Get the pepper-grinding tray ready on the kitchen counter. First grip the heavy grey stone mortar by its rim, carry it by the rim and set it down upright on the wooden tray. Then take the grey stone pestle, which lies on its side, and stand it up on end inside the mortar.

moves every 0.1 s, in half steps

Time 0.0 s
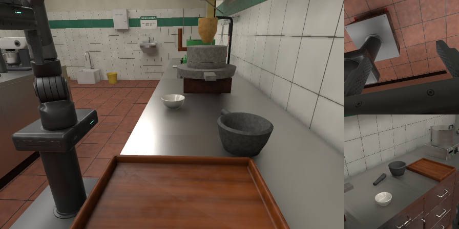C522 R410514371501600500494500400110e365446461

R500500500500500500460
R514504505500500500460
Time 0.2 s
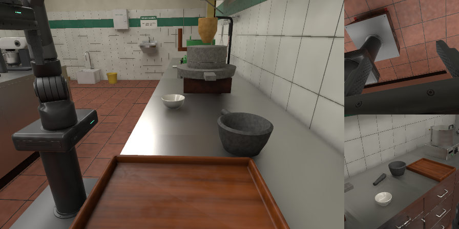C522 R410514371501600500494500400110e365446461

R534510511498502498460
R559518520496504498460
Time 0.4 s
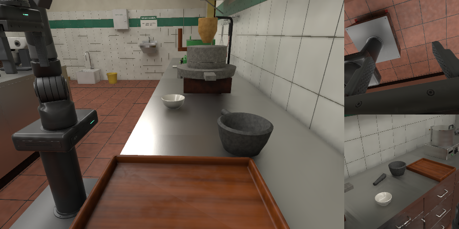C522 R414516372501600499493500400093e366446461

R583524529494506496460
R599528536494506496460
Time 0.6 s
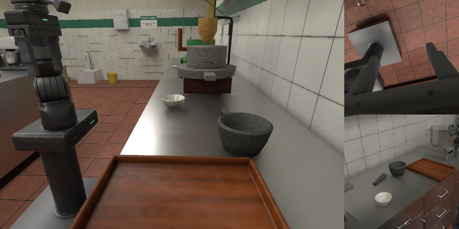C522 R423519376503600497491498400075e367446460

R603528536494508496466
R605530536494508496500
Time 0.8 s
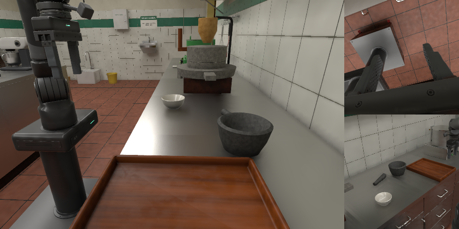C522 R434522380504600495488496401070e369446459

R605530536494506494500
R605530536494506494500
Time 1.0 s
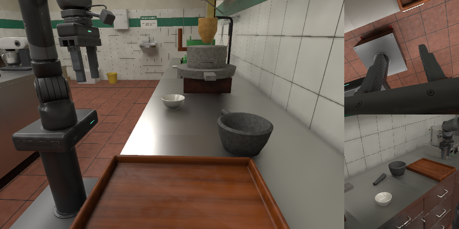C522 R442524382505600494486494401057e372447458

R605528538492506494500
R605530538492506496500
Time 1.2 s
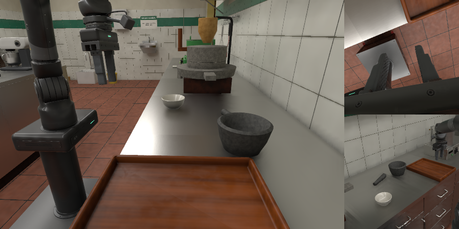C522 R456528387507599490483491402046e375448456

R603530536494508496500
R605532536494508494500
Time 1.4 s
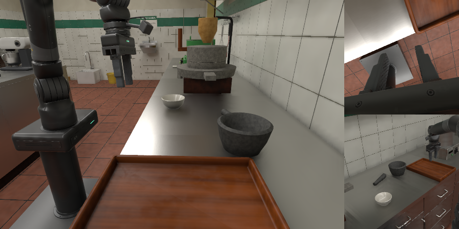C522 R467531391507599488480490403046e380449453

R605530536494506494500
R603530536494506494500
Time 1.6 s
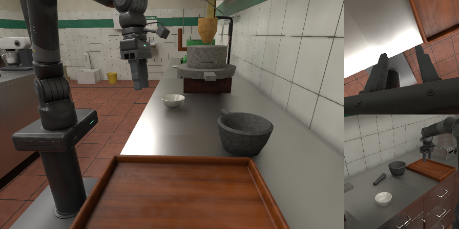C522 R478534395509599486477488403046e386451451

R603530536494506494500
R605528538492506494500e563526478
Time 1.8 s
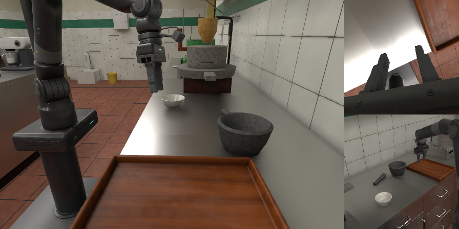C522 R488538399510598483475486404046e392453449

R605530538492508496500
R603530536494508496500
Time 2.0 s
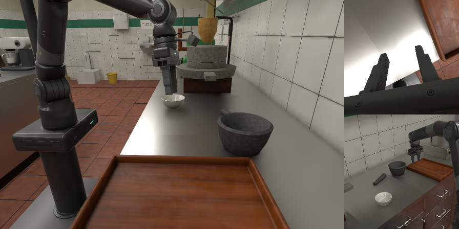C522 R499541403511598481472484405046e399456446

R603530536494506494500
R603530534494506494500
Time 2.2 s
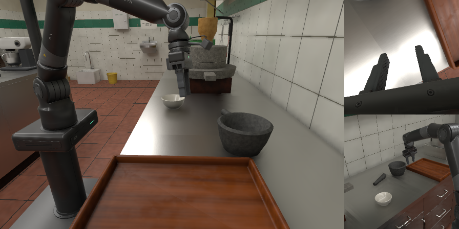C522 R507543405512597479470483406046e407460445

R605530536494506494500
R605530538492508494500
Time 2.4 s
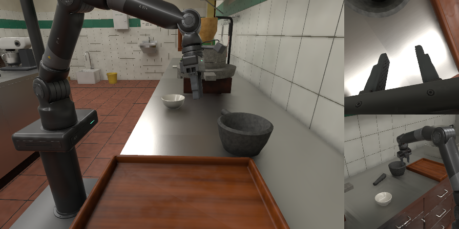C522 R518546409513596477467482407046e416465446

R603528536492508494500
R601528536494506496500
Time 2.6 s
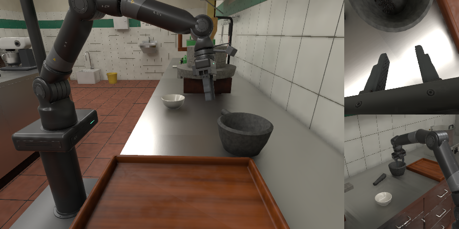C522 R532550414514595473464480409046e425471447

R597528534494506496500
R581526529494506496500
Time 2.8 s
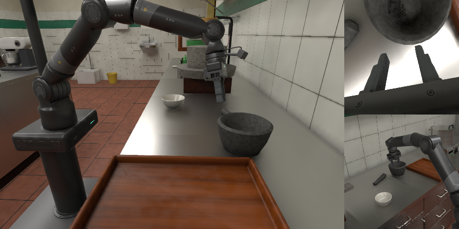C522 R542553418514595471461479410046e433478449

R561518522496504496500
R536508511
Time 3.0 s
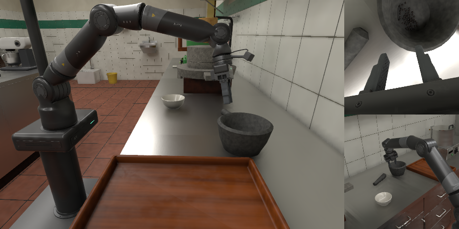C522 R547555420515594470460478411046e439484450

R516504505498500498500
R502500498
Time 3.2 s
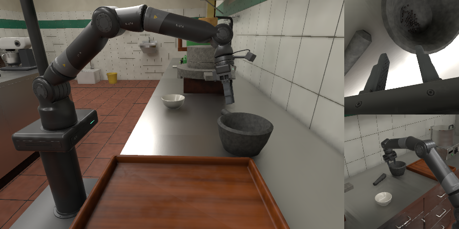C522 R548555420515594469460478411046e441486451

hold
hold
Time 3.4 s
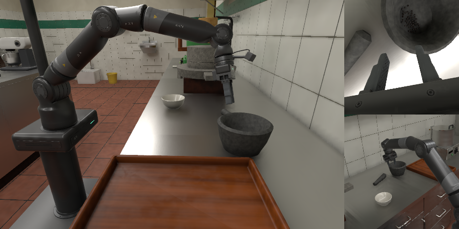C522 R548555420515594469460478411046e441485451

hold
R516510495
R537520487
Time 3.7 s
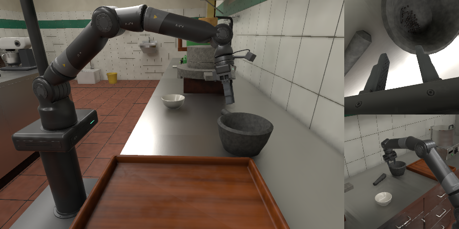C522 R548555420516594469460478411046e441487451

R547536482
R547544478
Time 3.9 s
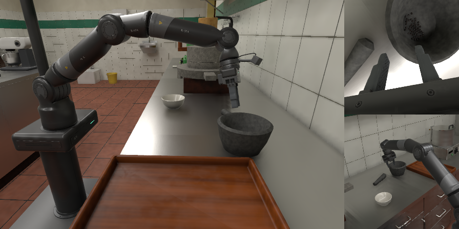C522 R554559418515594470460478411046e446493450

R537558477
R527564477
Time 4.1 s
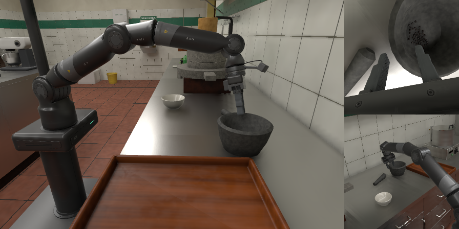C522 R558563416515594470460478411046e451501449

R517562479
R511556480
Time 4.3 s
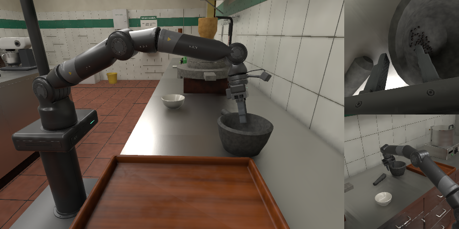C522 R560572413515594470460478411046e453506447

R507542486
R504530490
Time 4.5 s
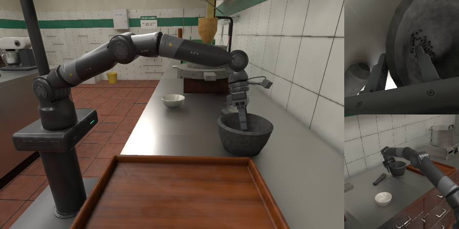C522 R561576411515594470460478411046e454508447

R502516494
hold
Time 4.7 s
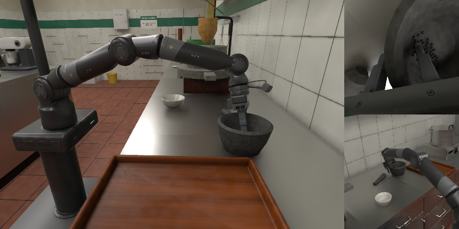C522 R561579411515594469460478411046e454510446

hold
R500500500500500500460
R500500500500500500460
R500500500500500500460
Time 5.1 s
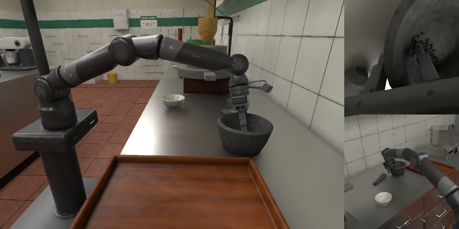C522 R562579411515594469460478411046e454510446

hold
R500498500500500500460
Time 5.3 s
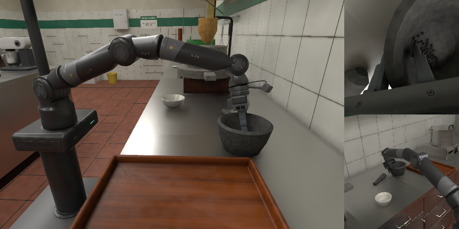C522 R562579411515594469460478411032e454510446

hold
hold
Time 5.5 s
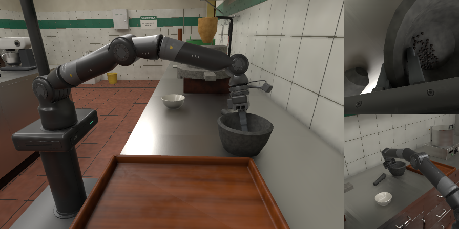C522 R562578411516594470460478411019e454510446

hold
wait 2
R498494500502502498500
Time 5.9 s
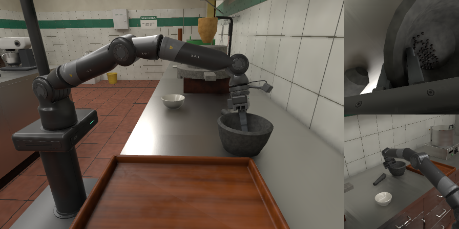C522 R562578411516594470460478411018e454510446

R498486498504502496500
R496476496512500494500
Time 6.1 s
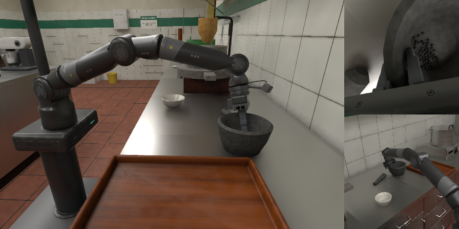C522 R561578411516594471460479411018e454509446

R496464490520500489500
R495454486531502485500
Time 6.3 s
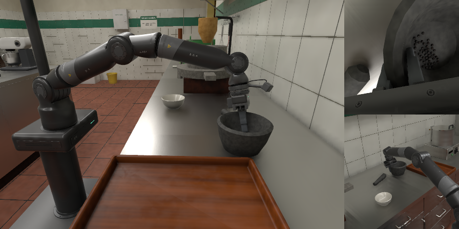C522 R561576410519596477460486409018e452507443

R493450484535502483500
R493448486537502483500
